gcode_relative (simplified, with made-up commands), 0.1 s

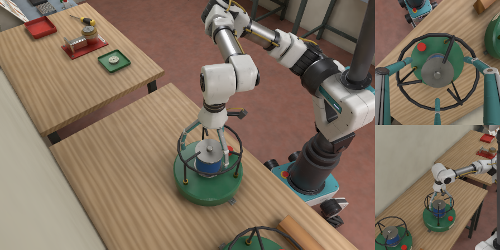R 574 8 182, 0 0 -100, 77 64 0, 155, tips 0 -82 199, 73 42 200, -73 42 199. Base. Camera 802 475 938, -20 -60 -78, -95 32 -1

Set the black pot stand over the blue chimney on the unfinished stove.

G91 G1 X-0.5 Y-0.7 Z7.8 A0.0 B0.0 C0.0 S107.1
M100 (thumb) 0.0 21.1 0.0
M100 (index) -25.3 -15.1 0.3
M100 (middle) 25.5 -15.0 0.3
